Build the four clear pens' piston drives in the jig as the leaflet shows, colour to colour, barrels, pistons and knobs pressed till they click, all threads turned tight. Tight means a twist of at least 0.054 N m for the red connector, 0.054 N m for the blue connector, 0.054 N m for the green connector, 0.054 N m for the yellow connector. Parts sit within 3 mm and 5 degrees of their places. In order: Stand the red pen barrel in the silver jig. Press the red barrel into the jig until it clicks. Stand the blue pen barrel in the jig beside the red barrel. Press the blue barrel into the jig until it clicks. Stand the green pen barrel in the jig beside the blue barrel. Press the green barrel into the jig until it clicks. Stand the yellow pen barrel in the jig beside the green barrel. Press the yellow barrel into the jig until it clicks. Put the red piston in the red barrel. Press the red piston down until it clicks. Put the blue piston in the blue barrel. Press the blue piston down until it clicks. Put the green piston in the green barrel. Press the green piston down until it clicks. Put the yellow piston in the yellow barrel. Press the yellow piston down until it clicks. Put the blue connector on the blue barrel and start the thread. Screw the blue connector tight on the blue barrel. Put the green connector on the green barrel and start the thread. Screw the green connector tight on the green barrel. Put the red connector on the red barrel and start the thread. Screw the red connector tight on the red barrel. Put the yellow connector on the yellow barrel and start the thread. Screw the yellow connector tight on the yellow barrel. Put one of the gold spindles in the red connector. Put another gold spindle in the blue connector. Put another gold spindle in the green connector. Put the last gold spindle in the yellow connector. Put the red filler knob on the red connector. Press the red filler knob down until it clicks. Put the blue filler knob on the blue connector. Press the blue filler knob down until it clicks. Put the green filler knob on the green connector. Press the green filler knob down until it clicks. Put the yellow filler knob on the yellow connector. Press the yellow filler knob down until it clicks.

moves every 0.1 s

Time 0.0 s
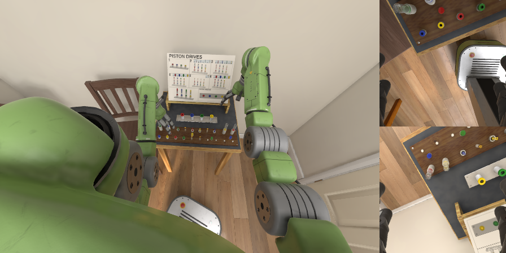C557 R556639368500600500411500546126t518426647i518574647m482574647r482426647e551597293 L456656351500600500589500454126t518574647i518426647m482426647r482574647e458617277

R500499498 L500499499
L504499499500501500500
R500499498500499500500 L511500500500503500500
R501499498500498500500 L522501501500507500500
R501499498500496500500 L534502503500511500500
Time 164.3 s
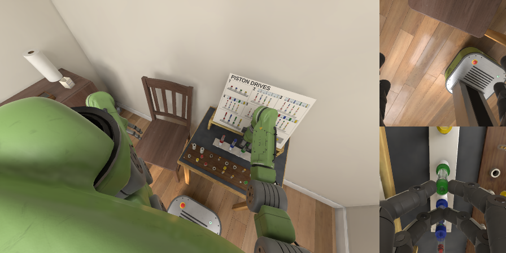C557 R574681335500600500448500414009t519487646i518512646m482506645r482496645e557628261 L411664338500600500600500505126t518574647i518426647m482426647r482574647e451620274

R507500505500560500500
R508500503501560500500
R509500501501560500500
R509500500500560500500
R509500498500560500500
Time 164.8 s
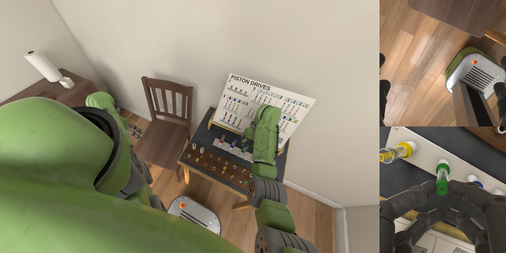C557 R578681337500600500400500508009t519487646i518512646m482506645r482496645e559629263 L411664338500600500600500505126t518574647i518426647m482426647r482574647e451620274

R509500496500560500500
R508500493500560500500
R507500492500560500500
R505500491500560500500
R504500490500560500500
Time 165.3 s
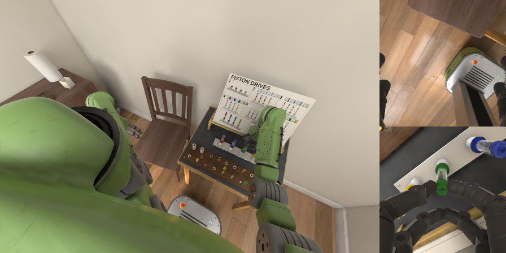C557 R582681334500600500462500593009t519487646i518512646m482506645r482496645e560632262 L411664338500600500600500505126t518574647i518426647m482426647r482574647e451620274

R501500490500560500500
R499500490500560500500
R497500490500560500500
R496500491500558500500
R496500493500548500500
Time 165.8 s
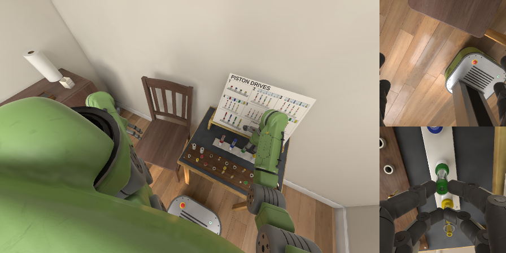C557 R581681330500600500565500576009t519487646i518512646m482506645r482496645e559636258 L411664338500600500600500505126t518574647i518426647m482426647r482574647e451620274

R496500496500535500500t500514494i500480491m500483491r500517491
R498499498500519500500t500505498i500493497m500494497r500506497
R500498498t500499500i500501500m500501500r500499500
Rt500499500i500501500m500501500r500499500
Rt500498500i500501500m500501500r500498500
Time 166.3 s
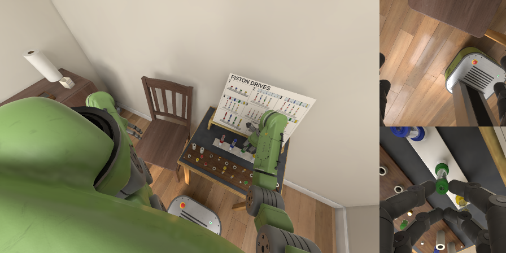C557 R580680329500600500586500550012t518486647i518514647m482507646r482494646e558637257 L411664338500600500600500505126t518574647i518426647m482426647r482574647e451620274

R500499499t500498500i500502500m500502500r500498500
Rt500495500i500505500m500507500r500493500
Rt500495500i500505500m500510501r500490501
Rt500497500i500503500r500490501
R501499499500497500500t500501500
R502500501500482500500t500501500m500503500
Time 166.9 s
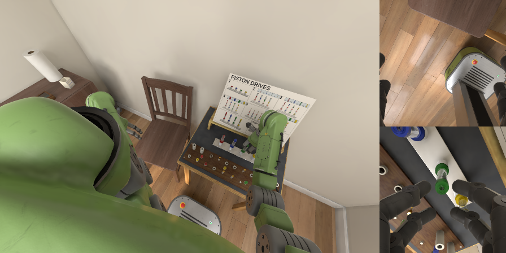C557 R580680329500600500585500552022t518480647i518519647m482517647r482483647e558637257 L411664338500600500600500505126t518574647i518426647m482426647r482574647e451620274

R504500503500466500500t500501500
R505499504500453500500r500499500
R505499506500446500500
R503500507500443500500
R501499508501443500500
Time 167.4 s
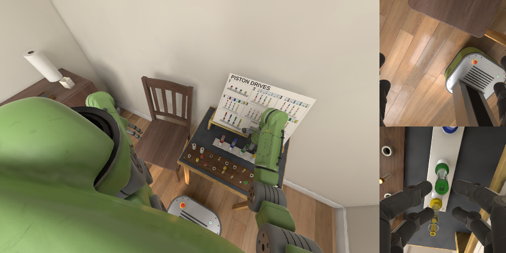C557 R582681332500600500518500598022t518481647i518519647m482519647r482481647e560634260 L411664338500600500600500505126t518574647i518426647m482426647r482574647e451620274

R499499507501442500500
R498499507500442500500
R496500506500443500500
R495499505501443500500
R493500503500442500500
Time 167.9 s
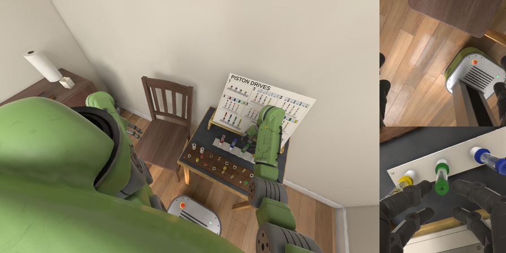C557 R581681336500600500423500564022t518481647i518519647m482519647r482481647e559631263 L411664338500600500600500505126t518574647i518426647m482426647r482574647e451620274

R492500502500444500500
R493499501500452500500
R495499500500462500500
R497499499501476500500
R499500498501488500500
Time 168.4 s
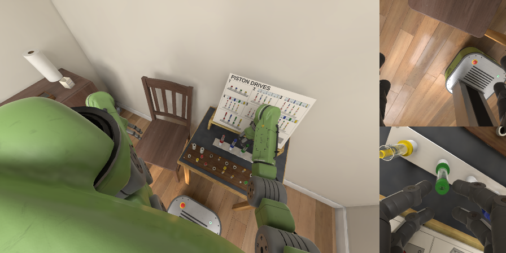C557 R577681337500600500400500490022t518481647i518519647m482519647r482481647e558629263 L411664338500600500600500505126t518574647i518426647m482426647r482574647e451620274

R500499499500496500500
R500499499
R500499499500500500500
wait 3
Rt500503500i500497500m500497500r500503500
Rt500505500i500495500m500495500r500505500
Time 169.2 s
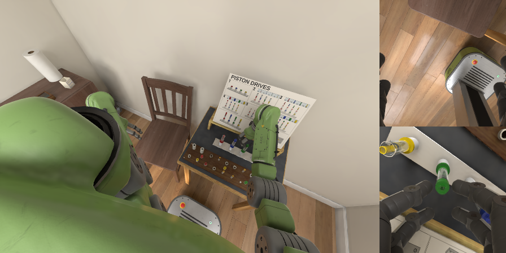C557 R577681337500600500401500486021t518481647i518518647m482519647r482481647e558629263 L411664338500600500600500505126t518574647i518426647m482426647r482574647e451620274

Rt500505500i500495500r500505500
Rt500505500i500495500m500495500r500505500
Rt500505500i500494500m500495500r500505500
Rt500500499i500499500m500495500r500505500
Rt500500499m500495500r500506500
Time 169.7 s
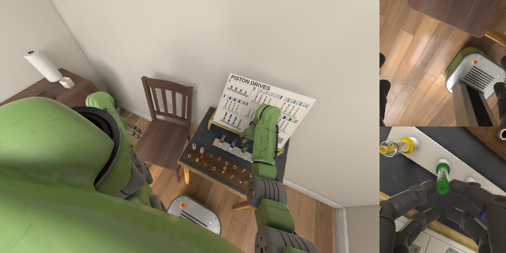C557 R577681337500600500401500486013t518486647i518515648m482511647r482489647e558629263 L411664338500600500600500505126t518574647i518426647m482426647r482574647e451620274

Ri500500499m500495500r500506500
Rm500495500r500506500
Rt500507497i500488495m500490495r500510495
Rt500523489i500466481m500470481r500530480
Rt500535477i500451462m500456461r500544460
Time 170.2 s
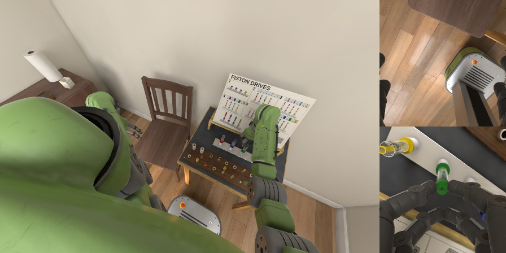C557 R577681337500600500401500486009t518487646i518512646m482505645r482496645e558629263 L411664338500600500600500505126t518574647i518426647m482426647r482574647e451620274

Rt500538473i500449456m500453455r500547454
R501499499500503500500i500449456
R502499499500508500500r500546456
R503499499500519500500m500454457
R505499498500530500500
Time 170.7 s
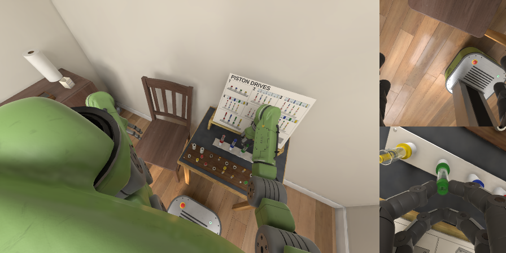C557 R578681337500600500400500500007t518489645i518512646m482505645r482496645e558629263 L411664338500600500600500505126t518574647i518426647m482426647r482574647e451620274

R506500497500540500500
R507500496500548500500
R507501494500552500500
R507502493500553500500
R505503492500552500500
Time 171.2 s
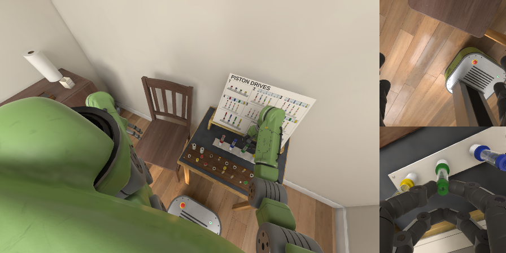C557 R581681336500600500436500576007t518489645i518512646m482505645r482496645e560631263 L411664338500600500600500505126t518574647i518426647m482426647r482574647e451620274

R504503491500552500500
R502503490500553500500
R501503490500553500500
R499503490499552500500
R498503491499550500500
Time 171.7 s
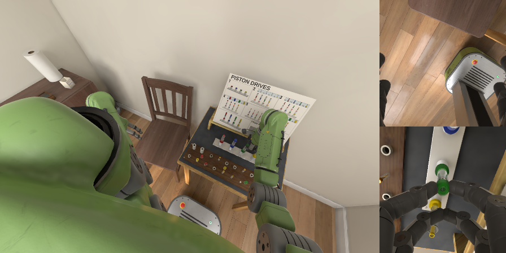C557 R582681331500600500535500594007t518489645i518512646m482505645r482496645e560635260 L412664338500600500600500505126t518574647i518426647m482426647r482574647e451620275

R498503492499542500500
R497503494500531500500
R499503496500517500500
hold
hold
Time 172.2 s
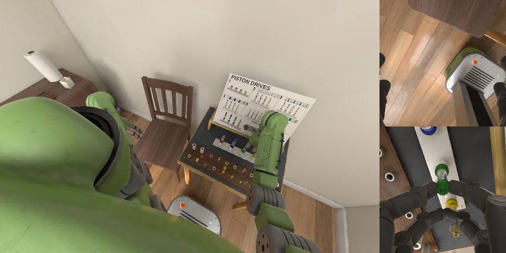C557 R581681330500600501567500574007t518489645i518512646m482505645r482496645e559637258 L412664338500600500600500505126t518574647i518426647m482426647r482574647e452620275

hold
R500500499t501520490i500469483m500472482r500528482
R500498499t500501500i500499500m500499500r500501500
R500498499t500499500i500501500m500501500r500499500
R500497499t500499500i500501500m500501500r500499500
Rt500499499i500501499m500501499r500499499
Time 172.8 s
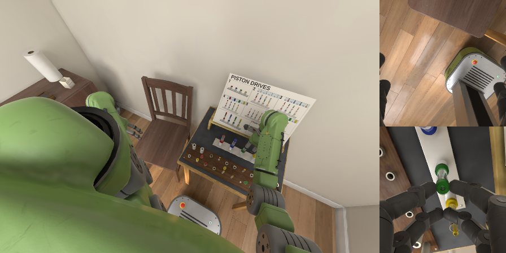C557 R581681330500600500567500574012t518486646i518515647m482507646r482493646e559636258 L411664338500600500600500505126t518574647i518426647m482426647r482574647e451620274

Rt500501499i500498499m500498499r500502499
R500495499t500495500i500504500m500505500r500495500
R500491499500496500500t500492501i500506500m500511501r500489501
R501487501500477500500t501491501m500511501r500488501
R501485504500457500500t501497501i500503500
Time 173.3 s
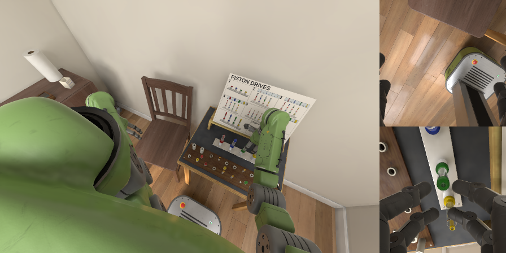C557 R581677330500600500556500583024t518479646i518520646m482515646r482485646e559635259 L411664338500600500600500505126t518574647i518426647m482426647r482574647e451620274

R496486504500447500500t501501500m500504500r500495500
R487489502500444500500m500502500
R475493499500444500500t500502500
R467495497500444500500
R460499495500445500500
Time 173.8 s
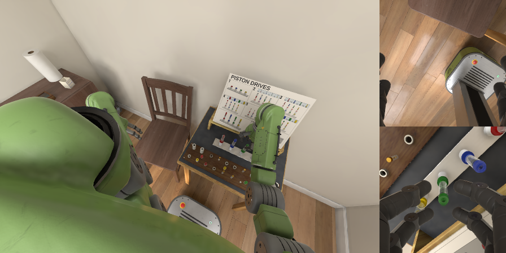C557 R572672331500600500460500592024t519480646i518521646m482519646r482480646e556631259 L411664338500600500600500505126t518574647i518426647m482426647r482574647e451620274

R457501494500445500500
R455504492500444500500
R455506491500444500500
R455508490500444500500
R455510488500445501500
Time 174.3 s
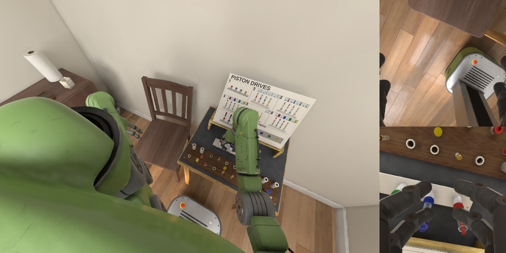C557 R548675328501600500401501513024t519480646i518521646m482519646r482480646e547632253 L411664338500600500600500505126t518574647i518426647m482426647r482574647e451620274

R455512486500445501500
R456514485500445501500
R459518484500445500500
R462520483500445500500e491501486 Le500501500
R468522483500445501500
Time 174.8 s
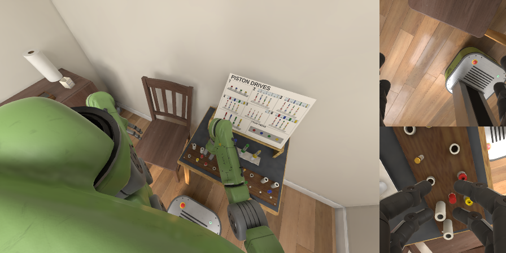C557 R525684320501600500438500422024t519480646i518521646m482519646r482480646e540634246 L412665338500600500600500505126t518574647i518426647m482426647r482574647e452621275

R474523484500445501500
R483523485500445501500
R490520488501445501500
R496517489501445501500
R500513490500446500500
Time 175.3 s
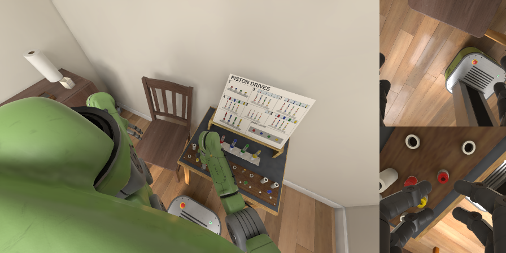C557 R517696313500600500535500406024t519480646i518521646m482519646r482480646e539636240 L412665338500600500600500505126t518574647i518426647m482426647r482574647e452621275

R502510492500454500500
R503507494500464500500
R503505496500480500500
R502503499501493500500
hold
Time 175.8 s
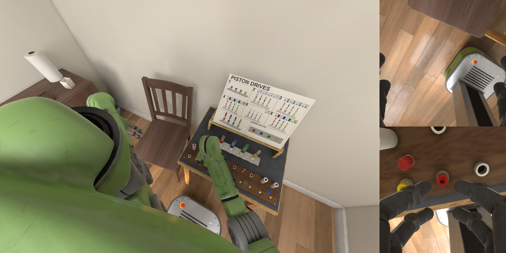C557 R517700311500600500578500437024t519480646i518521646m482519646r482480646e540636237 L412665338500600500600500505126t518574647i518426647m482426647r482574647e451621275

hold
hold
R500507498
R499514498
R500513499
